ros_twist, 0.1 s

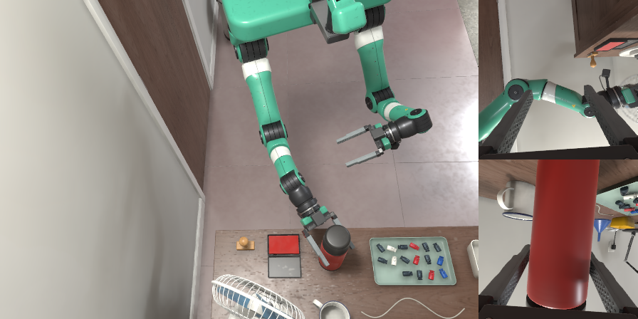R 686 -135 151, 91 28 -31, -30 96 0, 80. L 380 3 157, -2 -94 -34, 100 -3 0, 80. Base. Camera 926 -340 1293, -48 0 -88, 24 96 -13

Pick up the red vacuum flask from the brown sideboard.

right_twist: {linear: {x: -0.009, y: -0.006, z: -0.080}, angular: {x: 0.00, y: 0.00, z: 0.00}}
right_gripper: {position: 0.080}
left_twist: {linear: {x: 0.000, y: 0.000, z: 0.000}, angular: {x: 0.00, y: 0.00, z: 0.00}}
left_gripper: {position: 0.080}
cmd_vel: {linear: {x: 0.000, y: 0.000}, angular: {z: 0.00}}
